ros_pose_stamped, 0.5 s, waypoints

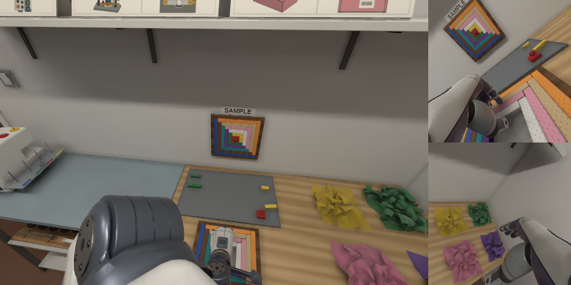R 595 34 522, 0 0 -100, 100 0 0, 96, tips 15 -12 123, 21 106 124, 4 106 125, -13 107 122, -28 104 102. L 316 346 34, 25 30 -92, -58 -71 -39, 14, tips 15 -26 124, 15 -67 125, 6 -44 74, -10 -40 66, -21 -39 59. Base. Camera 95 75 739, 42 70 -58, 86 -52 0
right_pose: {position: {x: 0.5947, y: 0.0343, z: 0.5223}, orientation: {x: -0.707, y: -0.707, z: 0.000, w: 0.000}}
right_gripper: {position: 0.0960}
right_thumb: {thumb_x: 0.0149, thumb_y: -0.0120, thumb_z: 0.1231}
right_index: {index_x: 0.0211, index_y: 0.1056, index_z: 0.1242}
right_middle: {middle_x: 0.0039, middle_y: 0.1063, middle_z: 0.1253}
right_ring: {ring_x: -0.0126, ring_y: 0.1067, ring_z: 0.1216}
right_little: {little_x: -0.0282, little_y: 0.1044, little_z: 0.1022}
left_pose: {position: {x: 0.3155, y: 0.3458, z: 0.0337}, orientation: {x: -0.923, y: 0.329, z: -0.069, w: 0.188}}
left_gripper: {position: 0.0140}
left_thumb: {thumb_x: 0.0148, thumb_y: -0.0262, thumb_z: 0.1242}
left_index: {index_x: 0.0150, index_y: -0.0668, index_z: 0.1252}
left_middle: {middle_x: 0.0062, middle_y: -0.0436, middle_z: 0.0737}
left_ring: {ring_x: -0.0097, ring_y: -0.0403, ring_z: 0.0657}
left_little: {little_x: -0.0209, little_y: -0.0387, little_z: 0.0591}
base: {forward: 0.0000, left: 0.0000, turn_left: 0.000}

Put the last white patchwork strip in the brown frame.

right_pose: {position: {x: 0.5947, y: 0.0346, z: 0.5222}, orientation: {x: -0.707, y: -0.707, z: 0.000, w: 0.000}}
left_pose: {position: {x: 0.3112, y: 0.3403, z: 0.0349}, orientation: {x: -0.923, y: 0.329, z: -0.069, w: 0.188}}
left_gripper: {position: 0.0125}
left_thumb: {thumb_x: 0.0149, thumb_y: -0.0269, thumb_z: 0.1241}
left_index: {index_x: 0.0149, index_y: -0.0666, index_z: 0.1251}
left_middle: {middle_x: 0.0065, middle_y: -0.0439, middle_z: 0.0734}
left_ring: {ring_x: -0.0097, ring_y: -0.0403, ring_z: 0.0653}
left_little: {little_x: -0.0206, little_y: -0.0388, little_z: 0.0591}
